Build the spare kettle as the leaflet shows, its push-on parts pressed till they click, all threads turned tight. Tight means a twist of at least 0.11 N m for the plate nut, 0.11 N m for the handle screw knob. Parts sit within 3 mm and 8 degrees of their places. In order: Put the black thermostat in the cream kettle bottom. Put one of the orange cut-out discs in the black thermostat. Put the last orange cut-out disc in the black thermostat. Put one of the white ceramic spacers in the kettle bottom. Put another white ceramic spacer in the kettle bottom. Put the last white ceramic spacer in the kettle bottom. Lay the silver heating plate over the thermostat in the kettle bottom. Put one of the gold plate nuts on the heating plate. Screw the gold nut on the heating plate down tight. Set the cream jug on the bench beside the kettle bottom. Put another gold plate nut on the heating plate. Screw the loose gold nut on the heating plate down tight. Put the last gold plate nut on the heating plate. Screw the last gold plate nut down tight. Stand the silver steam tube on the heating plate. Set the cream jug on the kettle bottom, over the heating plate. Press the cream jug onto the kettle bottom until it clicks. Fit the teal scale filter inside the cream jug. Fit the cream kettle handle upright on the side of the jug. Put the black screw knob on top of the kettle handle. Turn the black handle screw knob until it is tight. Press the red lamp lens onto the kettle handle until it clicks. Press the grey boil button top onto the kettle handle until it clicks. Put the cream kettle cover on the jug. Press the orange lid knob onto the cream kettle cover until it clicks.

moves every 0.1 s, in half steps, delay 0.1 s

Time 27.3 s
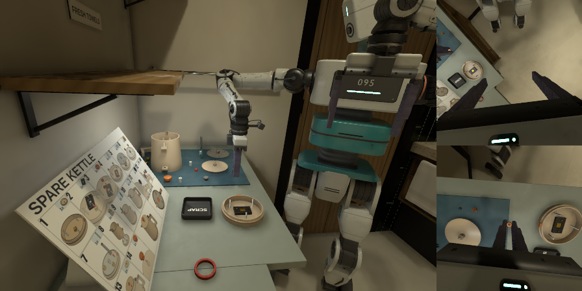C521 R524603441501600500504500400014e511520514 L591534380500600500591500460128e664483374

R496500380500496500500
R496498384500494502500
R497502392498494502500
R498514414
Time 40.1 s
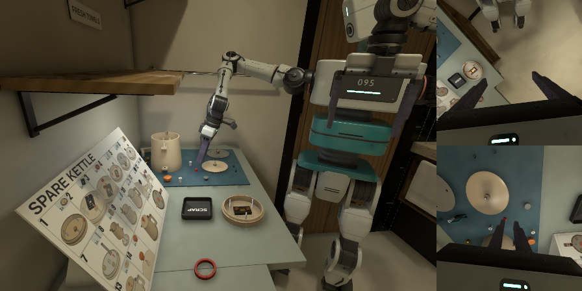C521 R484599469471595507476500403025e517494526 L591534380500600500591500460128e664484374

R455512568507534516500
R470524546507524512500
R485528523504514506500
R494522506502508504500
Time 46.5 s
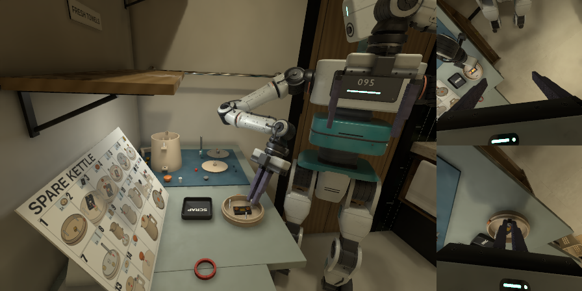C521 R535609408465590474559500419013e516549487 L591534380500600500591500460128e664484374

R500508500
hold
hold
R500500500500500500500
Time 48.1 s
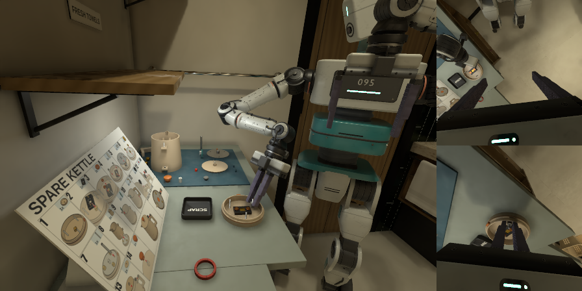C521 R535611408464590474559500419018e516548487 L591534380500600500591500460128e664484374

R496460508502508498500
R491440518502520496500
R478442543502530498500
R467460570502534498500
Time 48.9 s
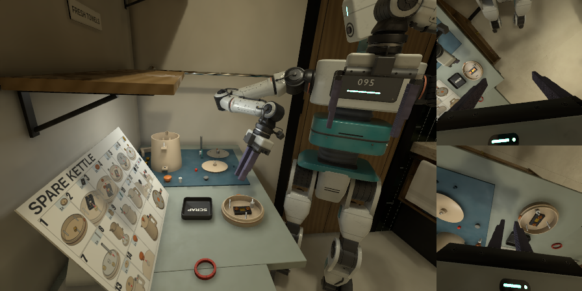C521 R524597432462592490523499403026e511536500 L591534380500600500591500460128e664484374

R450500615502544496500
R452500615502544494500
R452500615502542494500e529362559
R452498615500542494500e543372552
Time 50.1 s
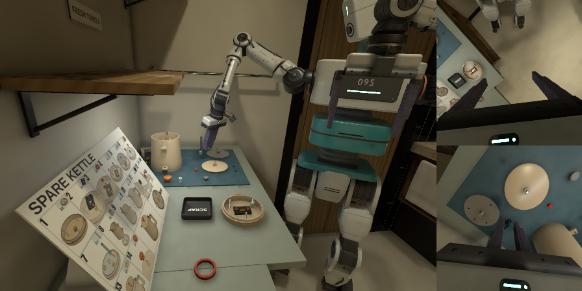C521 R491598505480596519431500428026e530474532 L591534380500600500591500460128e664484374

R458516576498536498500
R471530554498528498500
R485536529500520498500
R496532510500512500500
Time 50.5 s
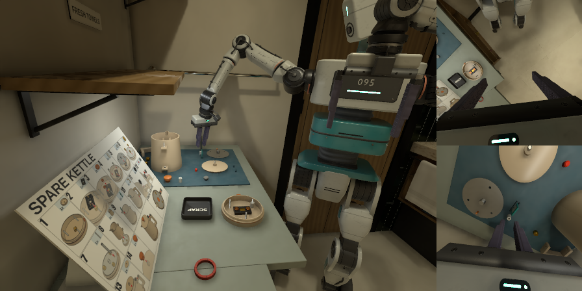C521 R482602520487597521415500448026e529476533 L591534380500600500591500460128e664484374

R500520500
R500506500
hold
hold
hold
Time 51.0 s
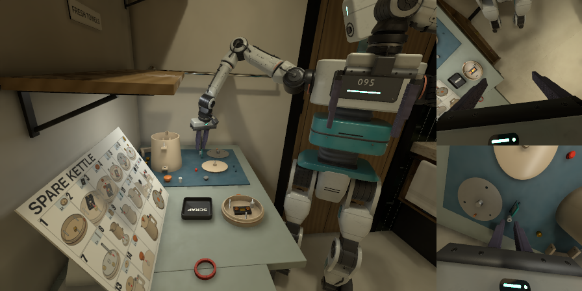C521 R482605521488597521413500450026e527479532 L591534380500600500591500460128e664484374

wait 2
R502508498
R504516496
R504518498
R502516500
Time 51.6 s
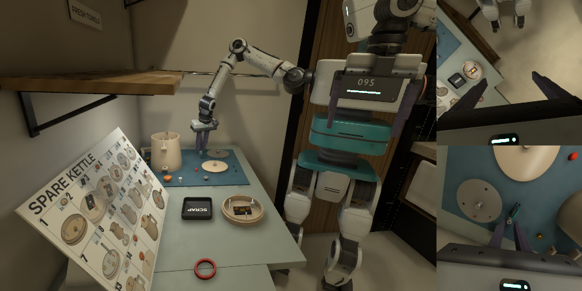C521 R483608520488597521413500450026e526480531 L591534380500600500591500460128e664484374

R500516500
R498514498
R498510500
R500504500500500500474
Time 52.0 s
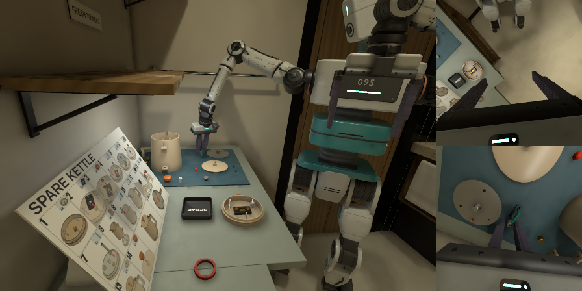C521 R483611520488597521413500450026e524483531 L591534380500600500591500460128e664484374

hold
hold
hold
hold
hold
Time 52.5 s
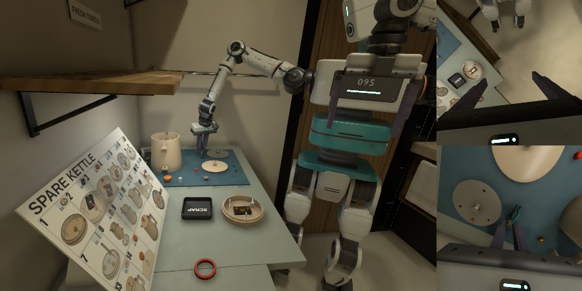C521 R483611520488597522413500450014e524483531 L591534380500600500591500460128e664484374

hold
R500488500
R500472500
R502448492500496500500
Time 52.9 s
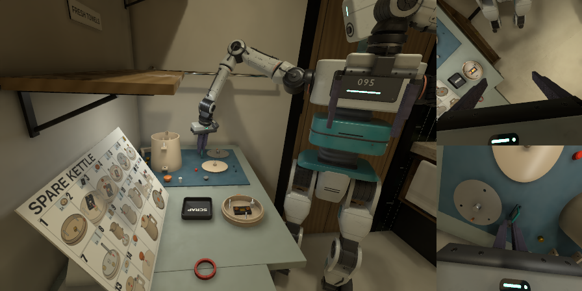C521 R483609520488597522413500450013e525482531 L591534380500600500591500460128e664484374

R505432480500490500500
R514432455500486500500
R523444429500486500500e518480505
R527468405500486498500
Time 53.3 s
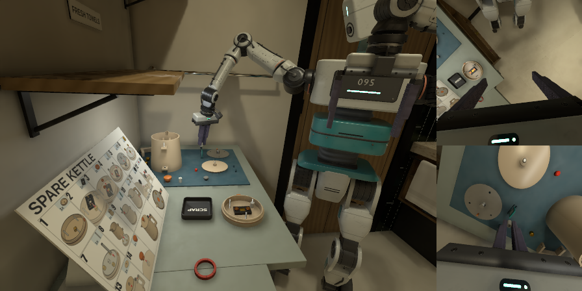C521 R485596513486597520417500444013e531474533 L591534380500600500591500460128e664483374

R531490390500484498500
R532502384500484500500
R534504384500484500500
R534504384500482500500
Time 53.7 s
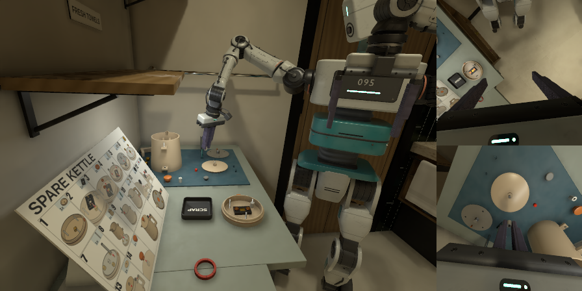C521 R492593489484597519425500434013e526478530 L591534380500600500591500460128e664484374

R532506382498482500500
R532506382498482500500
R532504382500482500500
R532502384500482500500
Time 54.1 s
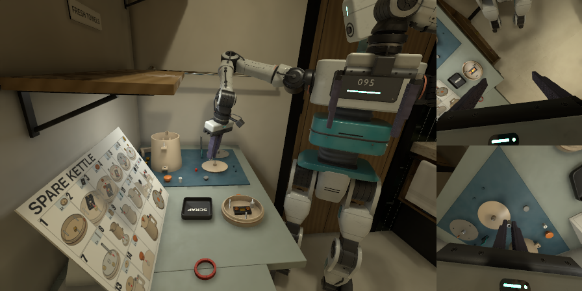C521 R499594463481597517434500425013e515495523 L591534380500600500591500460128e664483374

R532500384498482500500
R534498384498482500500e491640406
R536494384500484500500
R536490384500484502500e506574378
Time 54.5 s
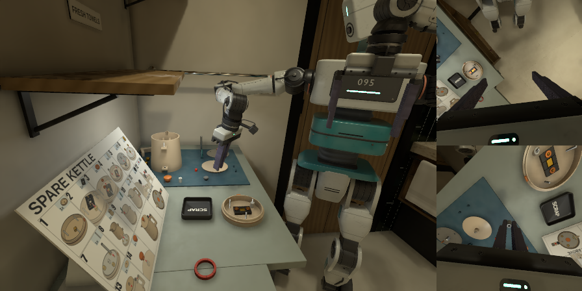C521 R506593438480597513445500417013e510528507 L591534380500600500591500460128e664483374

R538490386500484500500e504528382
R535492392500486500500e503496392
R531502406498488500500e504484412
R523526433498490500500e507494444
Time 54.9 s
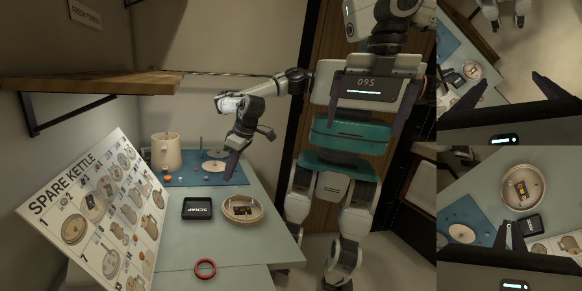C521 R514592414478597513454501411013e511537481 L591534380500600500591500460128e664483374

R512548459498490500500
R505548482
R502534494498496500500
R500516498
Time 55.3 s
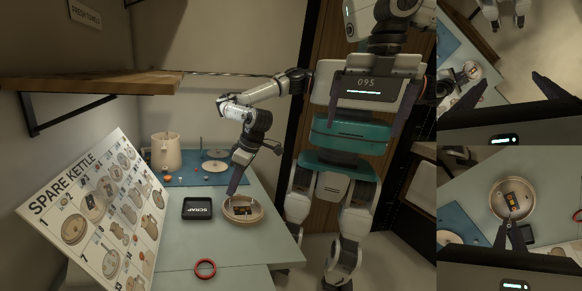C521 R516600406477597511459500409013e513538472 L591534380500600500591500460128e664483374

hold
hold
R500500502
hold
R500500500
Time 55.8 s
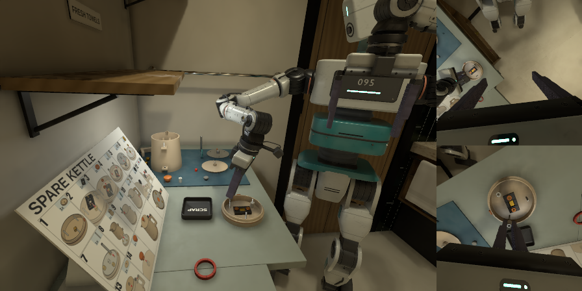C521 R516601406477597510460500408013e513539472 L591534380500600500591500460128e664484374

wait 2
R502502500
R502506500
R502512500
R500518500
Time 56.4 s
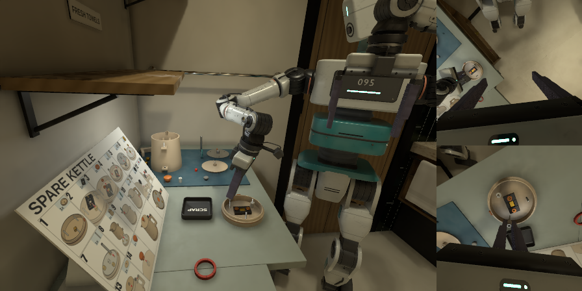C521 R517602406477597510460500408013e513539472 L591534380500600500591500460128e664484374

R500522500
R500526500
R500528500
R500528500
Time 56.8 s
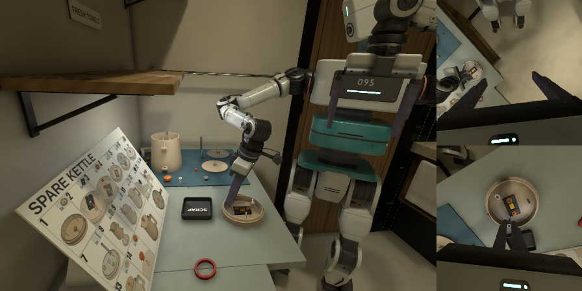C521 R517608406477597510460500409013e514541472 L591534380500600500591500460128e664484374

R500522500
R500516500
R500508500
hold
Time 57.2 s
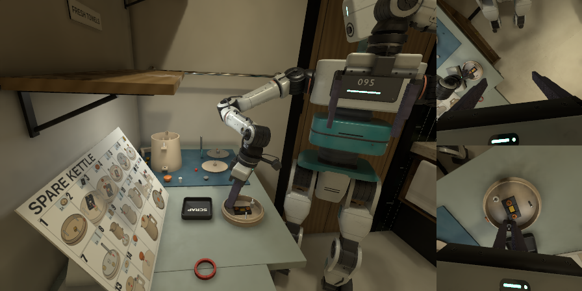C521 R516611406477597510460500409013e515542472 L591534380500600500591500460128e664483374

hold
R500502500
hold
hold
hold
R500500500
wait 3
R500500500500500500510
R500500500500500500508
hold
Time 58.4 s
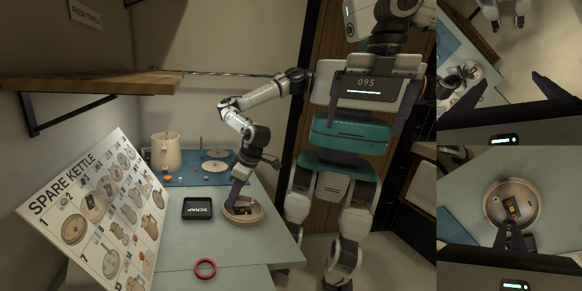C521 R517611406477597510460500408013e515542472 L591534380500600500591500460128e664484374

hold
R500498500
R500488500
R496474502500500500505
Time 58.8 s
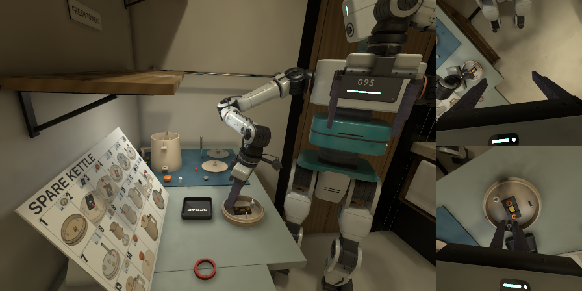C521 R517611406477597510460500408021e515542472 L591534380500600500591500460128e664484374

R486458509500494500500
R473448521500488500500
R446454543500484500500
R425468560500482500500
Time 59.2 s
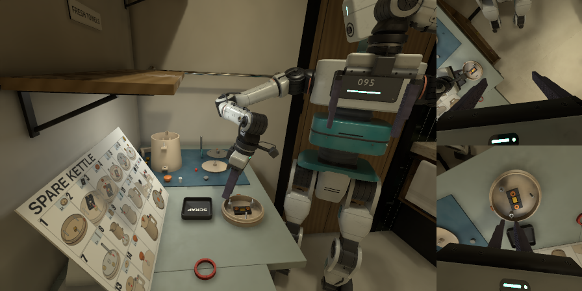C521 R512602410476597508465500406026e512539476 L591534380500600500591500460128e664484374

R411478572500484500500
R408484579500486498500
R408488581502486498500
R408494581500486500500
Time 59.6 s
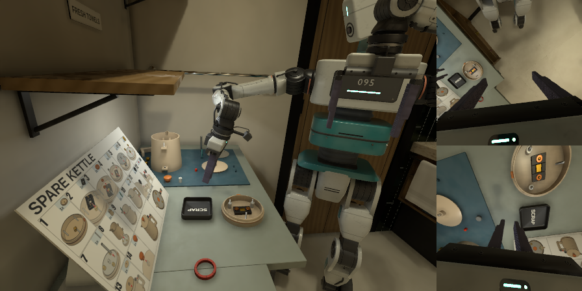C521 R493597426476597505477500403026e508529495 L591534380500600500591500460128e664484374

R408506577500480502500
R409516569500476502500
R427526554500478500500
R448530539500484500500
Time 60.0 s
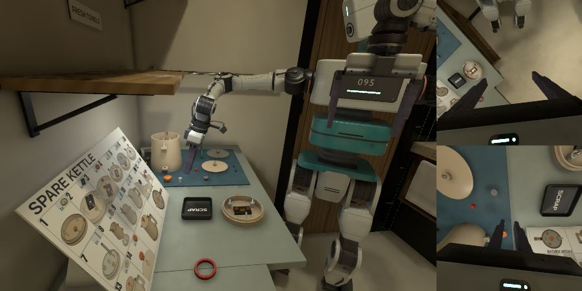C521 R473599441475597502492500400026e509519510 L591534380500600500591500460128e664484374

R473532519502490500500
R490528506502494502500
R498516500
R500504500
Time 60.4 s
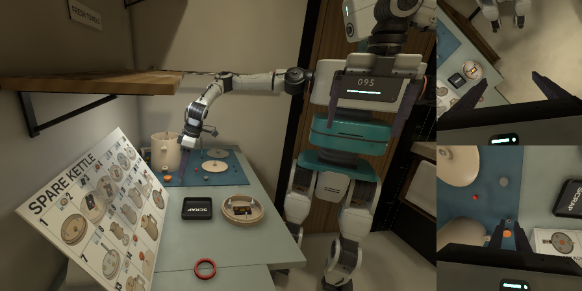C521 R468605445475597501499500400026e510518512 L591534380500600500591500460128e664484374

hold
hold
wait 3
R498508500
R496516502498498498500
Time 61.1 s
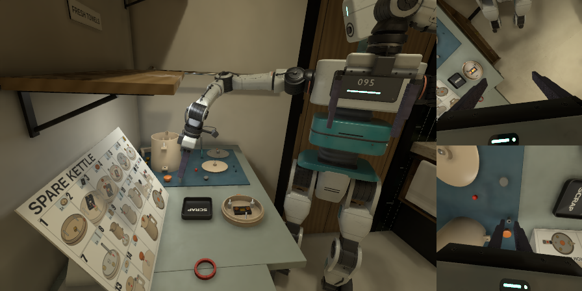C521 R468605445475597500499500400026e510518512 L591534380500600500591500460128e664484374

R498520502
R500516500500500500500
R500516498
R500514500
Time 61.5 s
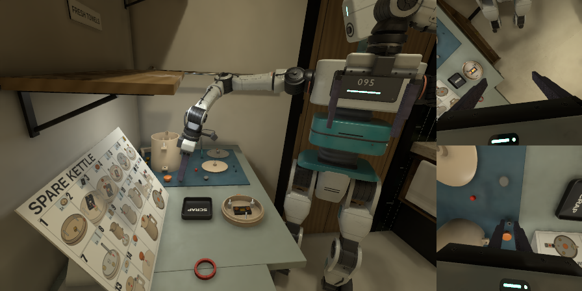C521 R467609445476597500500500400026e510519512 L591534380500600500591500460128e664484374

R500510500
R500504500500500500474
R500502500
hold
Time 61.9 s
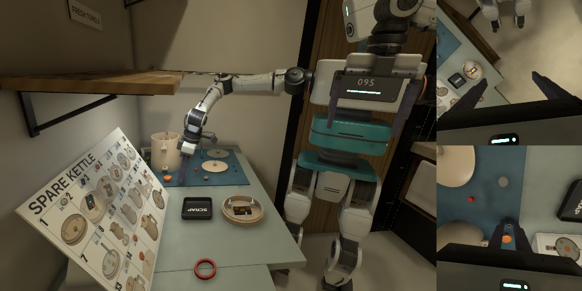C521 R467611445476597500500500400026e510520511 L591534380500600500591500460128e664484374

hold
hold
hold
R500498500
R500486500500498500500
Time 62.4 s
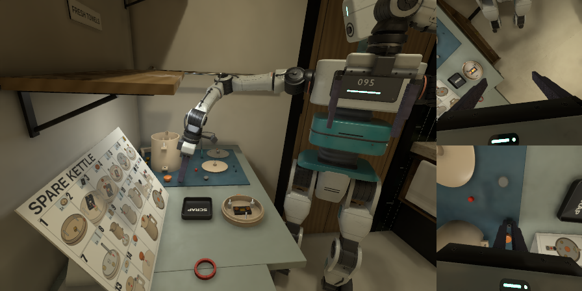C521 R467611445476597500500500400013e510520511 L591534380500600500591500460128e664484374

R502472498500494500500
R513460485500480500500
R532456468500464500500
R555466445500450500500
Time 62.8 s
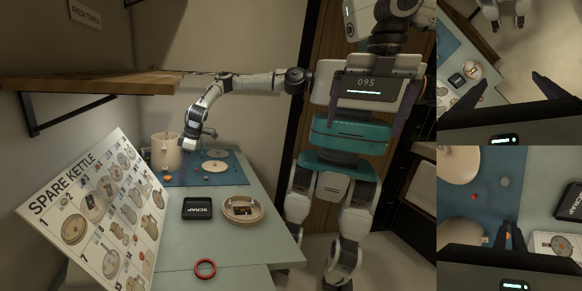C521 R469606444476597498507500400013e510517513 L591534380500600500591500460128e664484374

R576480426500438500500
R592488415500432500500
R596488411500430498500e492522462
R598488409500430498500
